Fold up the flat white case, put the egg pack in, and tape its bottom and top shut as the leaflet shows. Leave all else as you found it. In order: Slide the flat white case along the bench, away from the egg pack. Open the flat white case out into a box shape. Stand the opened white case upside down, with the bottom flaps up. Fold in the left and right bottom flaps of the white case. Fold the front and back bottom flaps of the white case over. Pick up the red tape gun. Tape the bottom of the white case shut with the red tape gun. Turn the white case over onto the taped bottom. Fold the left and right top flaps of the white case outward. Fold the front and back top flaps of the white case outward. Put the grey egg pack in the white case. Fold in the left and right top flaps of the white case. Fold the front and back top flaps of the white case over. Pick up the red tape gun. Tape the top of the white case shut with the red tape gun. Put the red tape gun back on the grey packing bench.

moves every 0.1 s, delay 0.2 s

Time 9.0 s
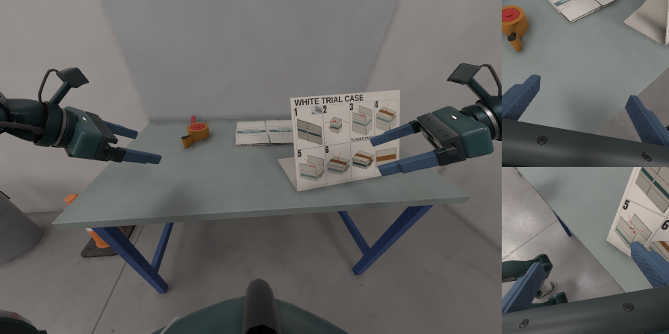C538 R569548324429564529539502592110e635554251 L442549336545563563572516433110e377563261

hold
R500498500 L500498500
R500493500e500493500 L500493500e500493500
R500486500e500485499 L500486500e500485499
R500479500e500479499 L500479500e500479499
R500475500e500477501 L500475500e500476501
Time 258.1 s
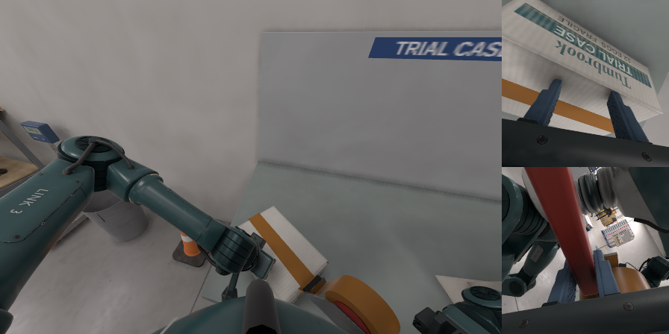C538 R562601250407509464481405526022e639537231 L510622305526591533420500561059e431545313

R500509500
R499509502
R498508503
R498504503502500501500
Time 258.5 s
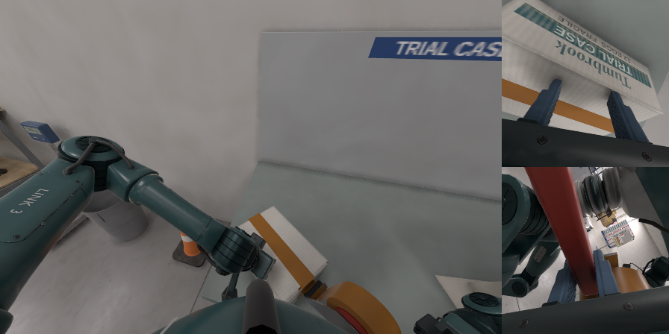C538 R562605249407509464481405526022e639540231 L510622305526591533420500561059e431545313

hold
hold
hold
hold
hold
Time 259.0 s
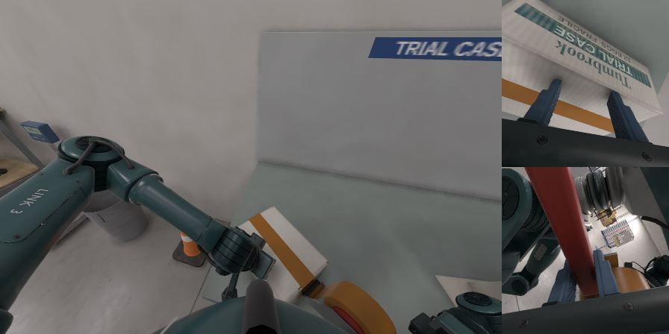C538 R562606249407509464482405525022e639542231 L510622305526591533420500561059e431545313

R500500500
hold
hold
R500499500
hold
hold
R499500502
R498500503
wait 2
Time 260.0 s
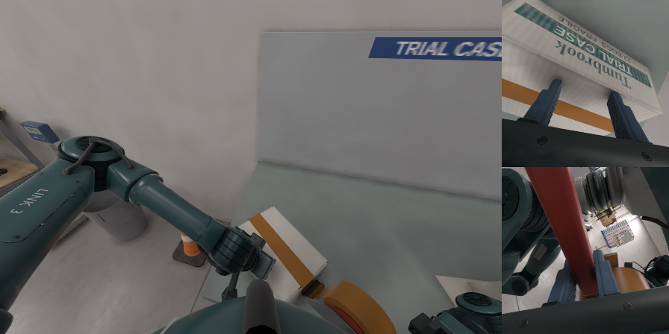C538 R562606250407509464482405525022e639542231 L510622305526591533420500561059e431545313

R500499501
hold
hold
hold
R499499502
R498499503
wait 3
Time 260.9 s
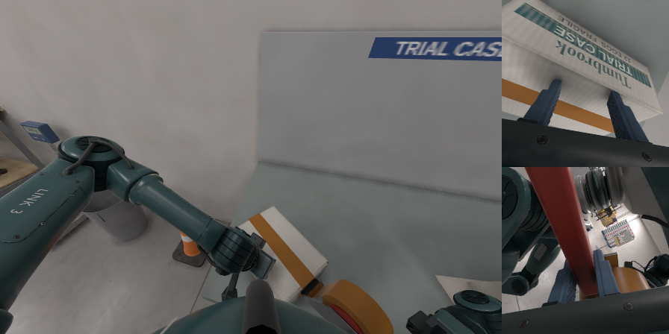C538 R561606250407509464481405526022e639542232 L510622305526591533420500560059e431545313

R498501503
R497504504
R497507504
R498509504
R498511503
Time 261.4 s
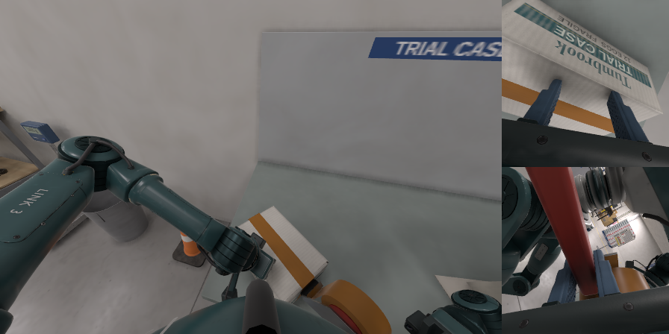C538 R561607251407509464481406526022e639544232 L510622306526591533420500560059e431545313

R498511503
R498508503
R498503504
hold
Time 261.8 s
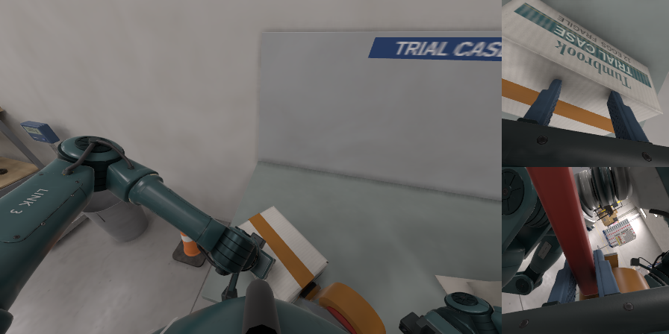C538 R561612251407509464481406527022e638548232 L510622306526591533420500560059e431545313

hold
R494490508498501500500
R490480513493502496500
R488476516491501494500
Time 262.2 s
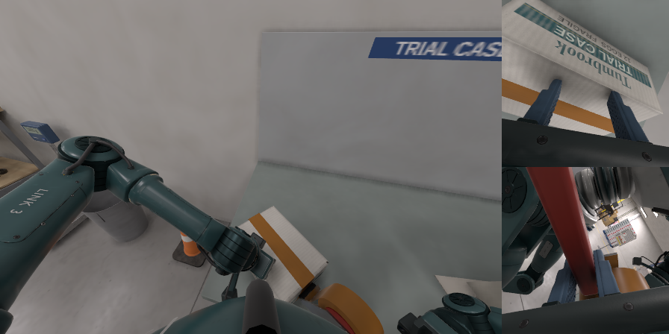C538 R561612251407509464480406527022e638548232 L510622306526591534420500560059e431545313

R488477517491501494500
R488478519491501494500
R488480520490501494500
R487481521490501494500
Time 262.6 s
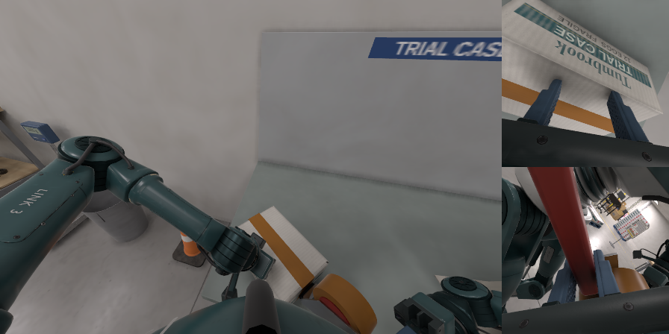C538 R557603256409514462468416545022e639544233 L510622306526591534420500560059e431545313

R486482521491501494500
R487484520492501494500
R488487519493501495500
R490490516494502497500
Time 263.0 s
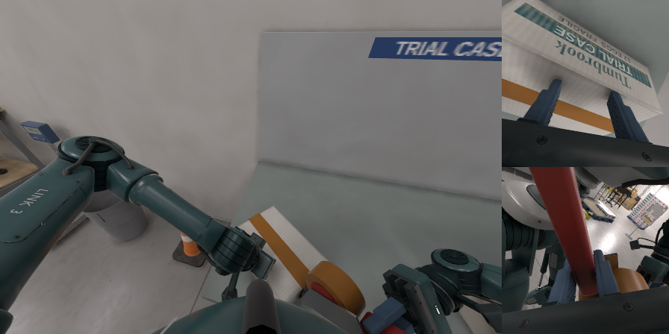C538 R552595263411519459458431560022e639547234 L510622305526591533420500560059e431545313

R492493514497502498500
R494496510
R496498506503501502500
hold
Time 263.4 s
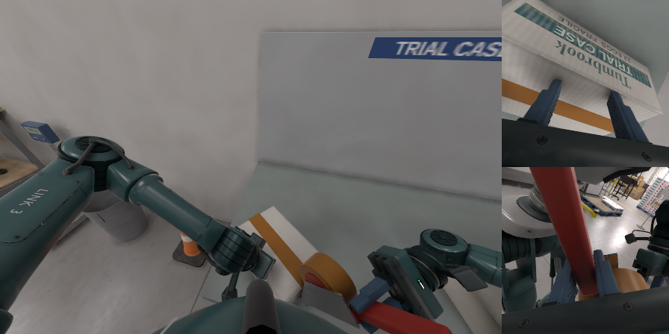C538 R549592268413521456453443567022e638551237 L510622306526591533420500560059e431545313

hold
R515496495508501506500
R531490487512501508500
R535477488511501507500
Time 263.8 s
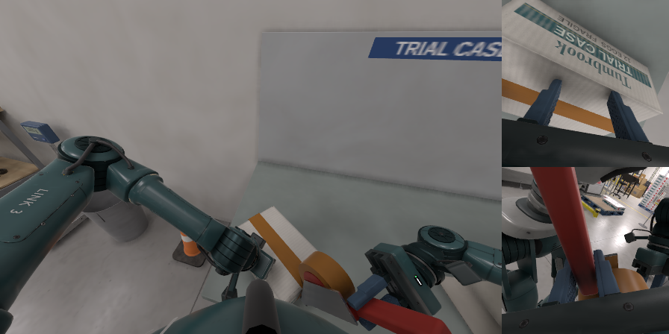C538 R551591267412520457455440566022e639548235 L510622305526591533420500561059e431545313

R529467494508499505500 L499505500
R525469502509498503500 L497492502
R520479508510497501500 L495477504
R516491513513495499500 L489470510
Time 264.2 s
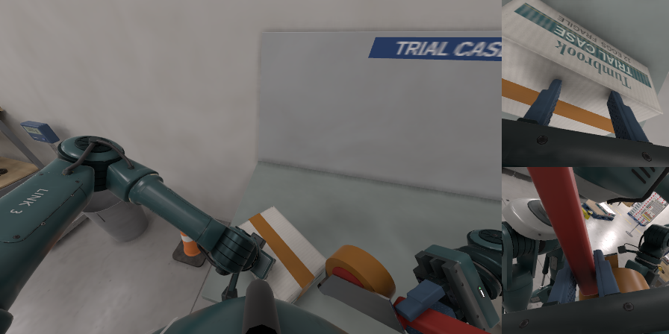C538 R563581264410519460459429557022e638531229 L510622305525591533420500560059e431545313

R513502516515493497500 L482474516
R512506518516493497500 L477478521
R512507518516494496500 L474480523
R513507518517494496500 L473480522
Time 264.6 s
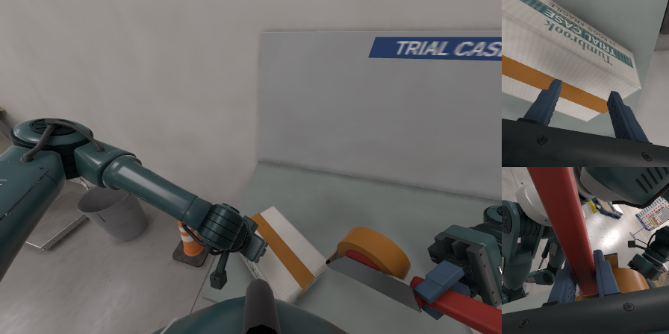C538 R571579270415532458452420536022e638531228 L502609312525591532420501560059e420534309

R512507518517494496500 L474481522
R512507519516494496500 L474481522
R512507519516494496500 L475482522
R513507519517493496500 L484488514
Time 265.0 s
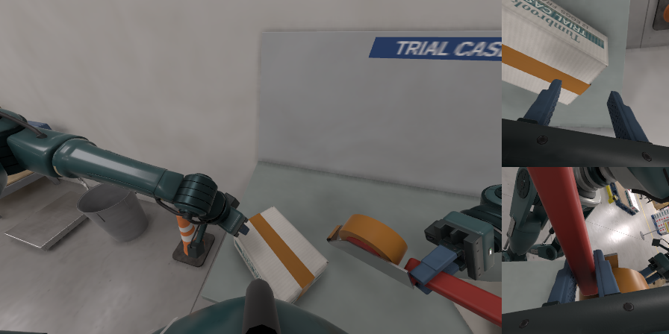C538 R576583278422547460444418512022e639536231 L491601321525591532420501561059e406527301

R513506519517493496500 L494496505
R513506519516494497500
R512506520516494497500
R512506519516494496500
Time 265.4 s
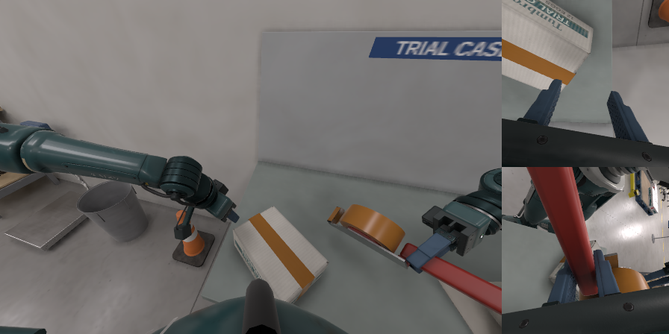C538 R582586287429561465439422487022e639540234 L487598325526591532420501561059e402525298

R512506520517493496500
R512506520517493496500
R513505520516494496500
R513505520516494496500
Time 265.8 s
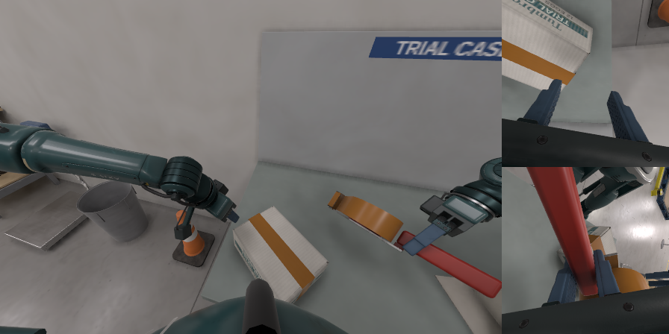C538 R587589295437573474437432463022e639544236 L487598325525591532420501560059e402526298

R512505520517494496500
R512505521517494496500
R512504519515494497500
R507502512510496499500
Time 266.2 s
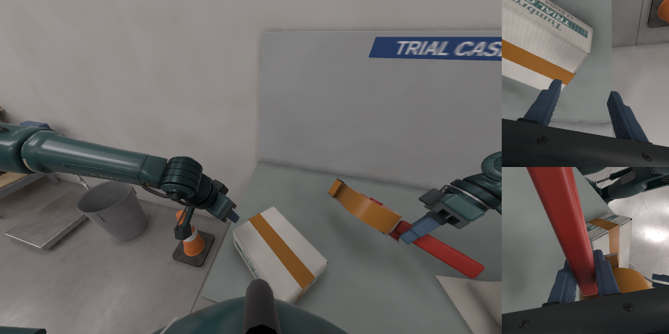C538 R593591304444582487437448443022e639545237 L487598325525591532420501560059e402526298

R502500504504499500500
hold
hold
hold
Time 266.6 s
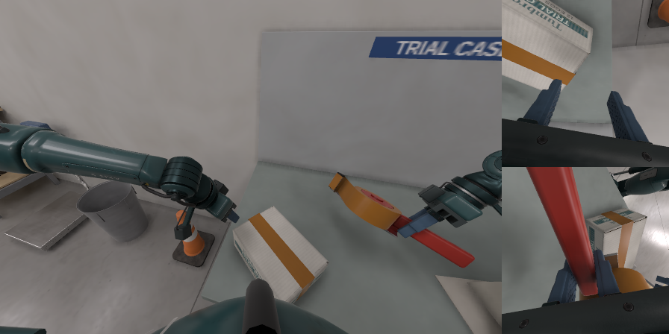C538 R594592307446584492438454436022e639545237 L487598325525591532420501560059e402526298

hold
hold
L499500499
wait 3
B499500504
B496500515
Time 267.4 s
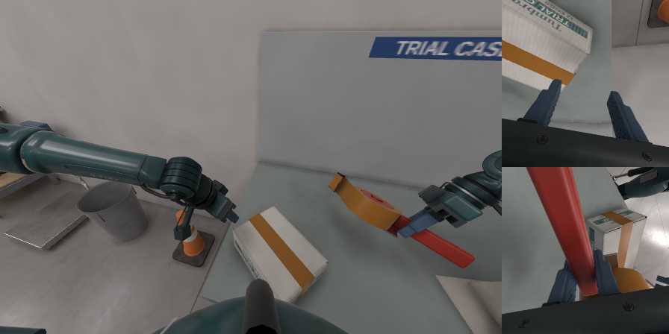C538 R594592307446584492438454436022e639545237 L487598324525591532420501560059e402526298

B492499530
B489498545
L500499499 B486498557
B484497566
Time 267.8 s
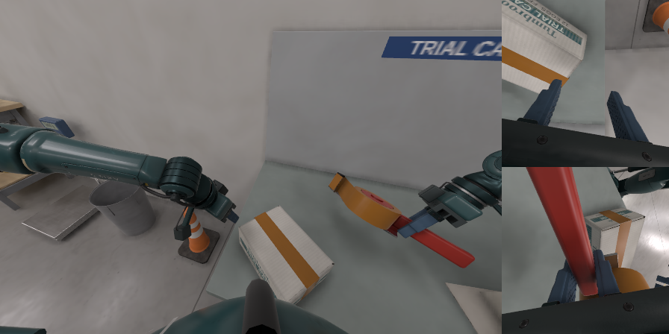C538 R594592307446584492438454437022e639545237 L487598324525591532420501560059e402526298

R500498500 B483497570
B484497568
B485497565
B487498555
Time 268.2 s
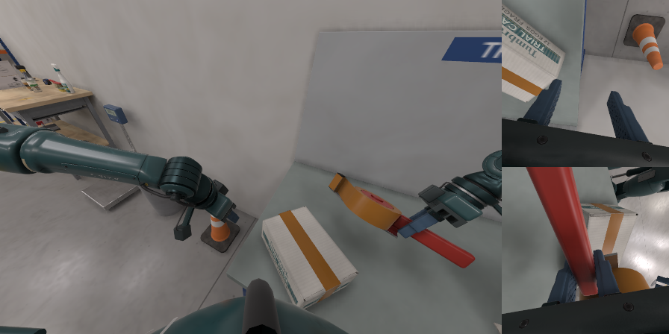C538 R594592307446584492438454437022e639545238 L487598324525591532420501560059e402526298

B490499544
B493499530
B496499515
B499499509
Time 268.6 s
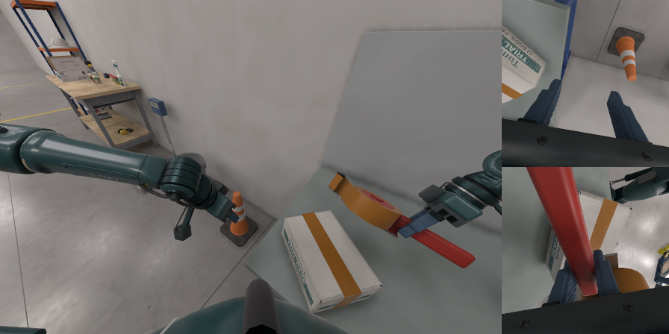C538 R595592307446584492438454436022e639545238 L487598324526591532420501560059e402526298

B499498518
B498496534
B497495549
B496494560
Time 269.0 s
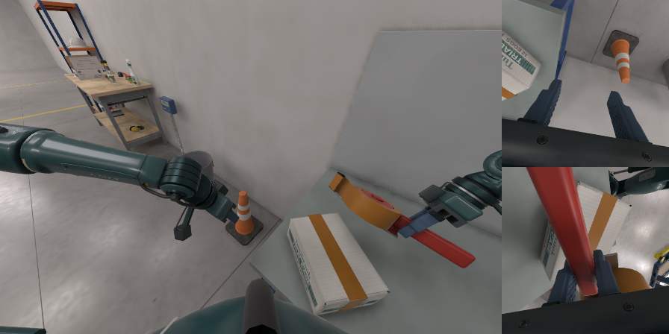C538 R594592307446584492438454437022e638545237 L487598324525591532420501560059e402525298

B495493568
B495492569
B496492569
B496492564
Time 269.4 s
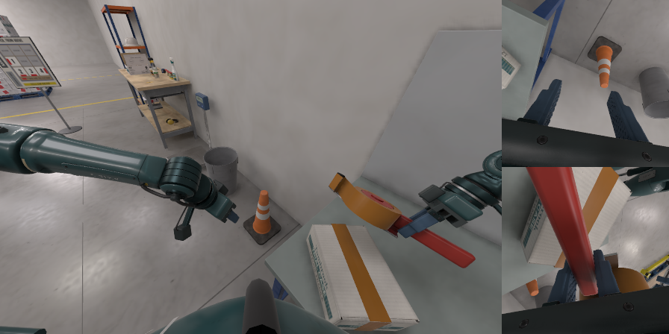C538 R595592307446584492438454437022e639545237 L487598324525591532420501560059e402525298

B496494555
B497496543
B498497528
B499498512
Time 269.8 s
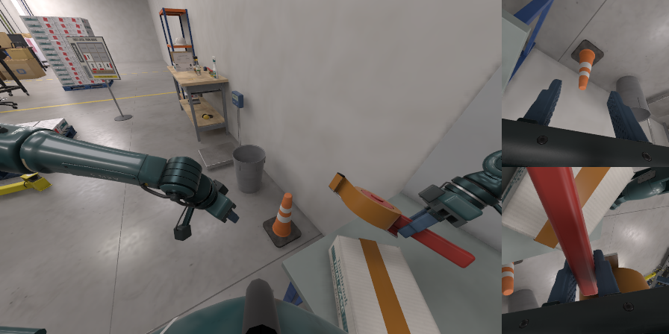C538 R594592307446584492438454437022e639545238 L487598324525591532420501560059e402526298

hold
hold
hold
hold
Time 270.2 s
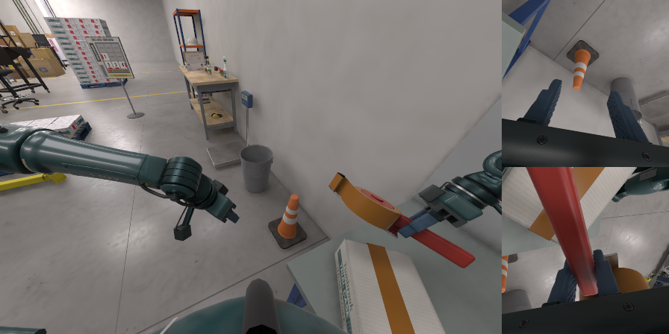C538 R594592307446584492438454436022e638545237 L487598324525591532420501560059e402526298

R516500498502494498500
R531501496504487494500
R537502495505485493500
R537502495505485493500
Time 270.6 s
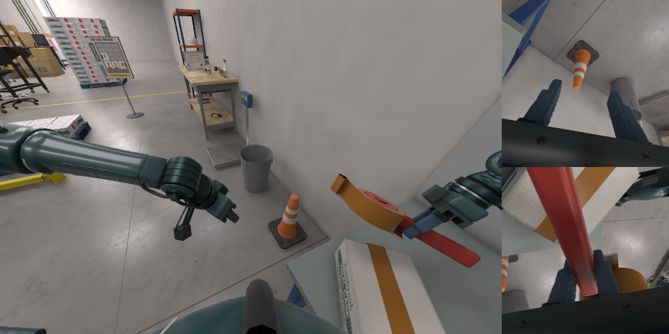C538 R601593306451586490442459430022e639545237 L487598324525591532420501560059e402525298

R538502496505485492500
R538501496505485492500
R537501496505485492500
R537502496505485492500
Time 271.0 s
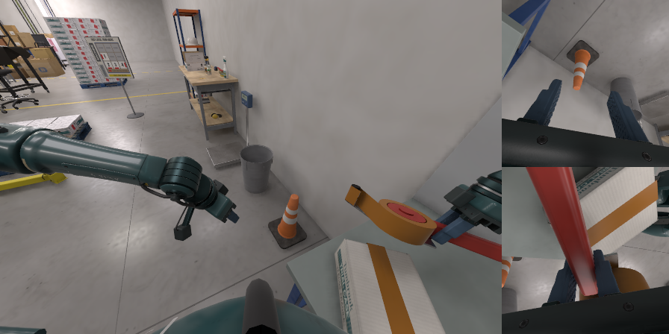C538 R617594304465593486456471415022e639544237 L487598324525591532420501560059e402525298

R537502496505485493500
R537501496504486493500
R536501497504486493500
R536501497505485493500
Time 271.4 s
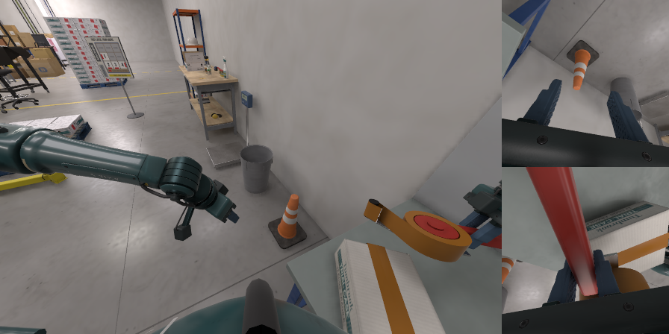C538 R634595303480597487473482406022e639542235 L487598324525591532420501560059e402525298

R537501497505485493500
R538500496505485492500
R537501497504485492500
R536501497504485493500
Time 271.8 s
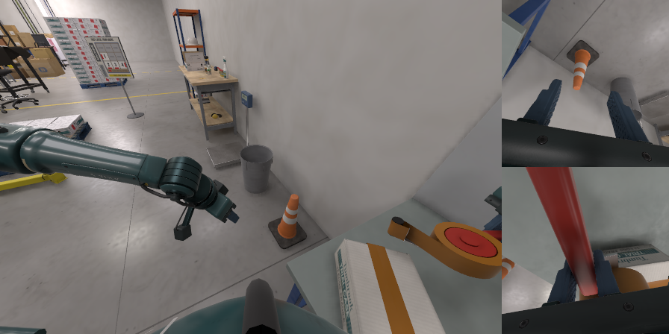C538 R650596302495599491494491401022e639538233 L487598324525591532420501560059e402526298

R534506498504485493500
R532511498505486493500
R529516498505486493500
R529518498504485493500
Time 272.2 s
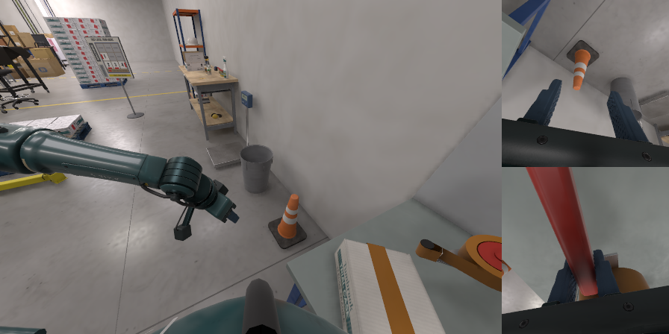C538 R665600301509600498515497401022e639535231 L487598324525591532420501560059e402526298

R528520498504485492500
R529520498504485492500
R527520498504486493500
R523521499503488494500
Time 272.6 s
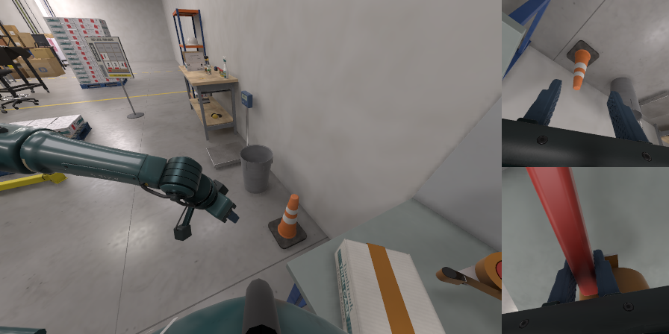C538 R678609300521597509537500407022e639533229 L487598324525591532420501560059e402526298

R512523499501493497500
R504524499500497500500
R500520500
R500515499
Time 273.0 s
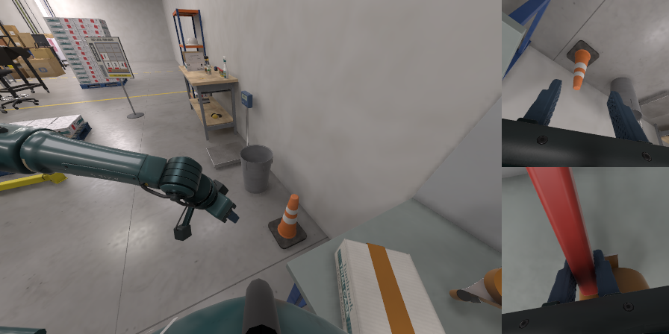C538 R685619300525596515548501412022e639537231 L487598324525591532420501560059e402525298

R503513501
R508514504
R511516506
R512518507
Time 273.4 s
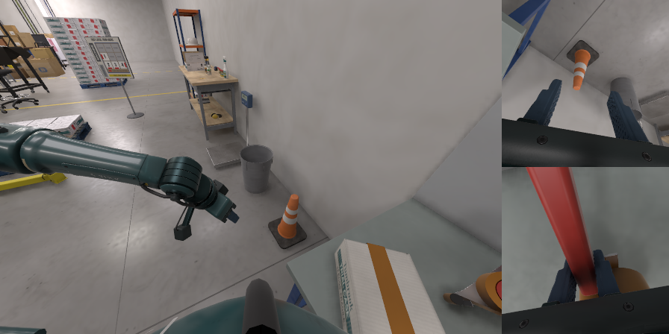C538 R687625301522596514549501413022e639543234 L487598324525591532420501560059e402526298

R509513505
hold
hold
hold
